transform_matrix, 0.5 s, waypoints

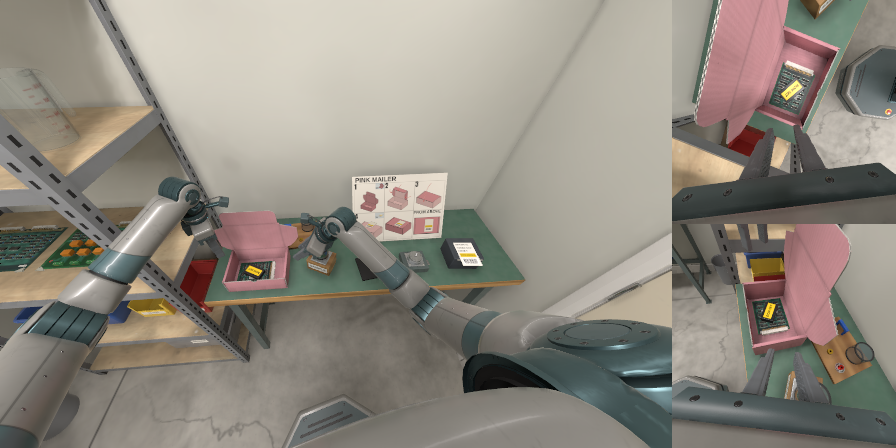R 640 -51 976, 36 47 -80, 82 -58 3, 36. L 701 214 1022, 8 1 -100, -96 -28 -8, 36. Base. Head -18 46. Camera 133 -24 1636, 66 -21 -72, -31 -95 0
right matrix: 0.451 0.817 0.359 0.640 0.667 -0.576 0.473 -0.051 0.593 0.026 -0.805 0.976; gripper: 0.036
left matrix: 0.282 -0.956 0.077 0.701 -0.959 -0.282 0.012 0.214 0.010 -0.077 -0.997 1.022; gripper: 0.036
base: 0.000 0.000 0.000
head: -0.313 0.804

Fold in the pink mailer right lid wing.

right matrix: 0.240 0.958 0.157 0.720 0.809 -0.287 0.512 -0.097 0.536 0.004 -0.844 1.034
left matrix: -0.176 -0.983 0.047 0.804 -0.953 0.182 0.241 0.241 -0.246 -0.003 -0.969 1.070
